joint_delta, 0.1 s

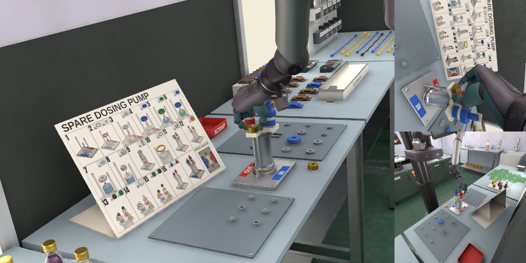R joints -55 83 -34 112 18 -34 8, 489 51 963, 17 -49 -85, 94 34 0, 12, tips 19 27 124, 15 63 125, 6 43 64, -10 41 57, -22 41 52. Torso joints 975. Base. Camera -12 1119 1369, 50 -80 -32, -86 -48 -13

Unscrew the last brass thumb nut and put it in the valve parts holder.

R588540468535216200464488t495515496i502488496m500501499r500500500l500500500 T501 B500500500
